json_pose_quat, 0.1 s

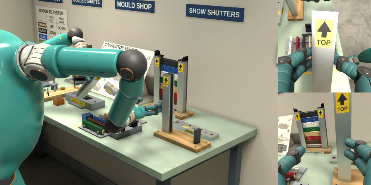R 428 -389 149, 100 8 5, 8 -99 -6, 73, tips 0 -46 145, 12 45 147, -12 45 147. L 414 -87 201, -22 -64 -73, -96 30 2, 22, tips 0 18 144, 12 -21 146, -12 -21 146. Base. Camera -780 -1282 652, 75 59 -29, 62 -79 0
{"right": {"position": [0.428, -0.389, 0.149], "rotation": [0.051, -0.688, -0.007, -0.724], "gripper": 0.073, "thumb": [0.000, -0.046, 0.145], "index": [0.012, 0.045, 0.147], "middle": [-0.012, 0.045, 0.147]}, "left": {"position": [0.414, -0.087, 0.201], "rotation": [0.300, 0.556, -0.747, 0.208], "gripper": 0.022, "thumb": [0.000, 0.018, 0.144], "index": [0.012, -0.021, 0.146], "middle": [-0.012, -0.021, 0.146]}, "base": [0.000, 0.000, 0.000]}

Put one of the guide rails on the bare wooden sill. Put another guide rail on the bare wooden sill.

{"right": {"position": [0.415, -0.356, 0.166], "rotation": [0.148, -0.669, -0.082, -0.724], "gripper": 0.074, "middle": [-0.012, 0.045, 0.146]}, "left": {"position": [0.420, -0.114, 0.223], "rotation": [0.368, 0.519, -0.734, 0.238], "gripper": 0.007, "thumb": [0.000, -0.007, 0.133], "index": [0.012, 0.003, 0.136], "middle": [-0.012, 0.005, 0.134]}}
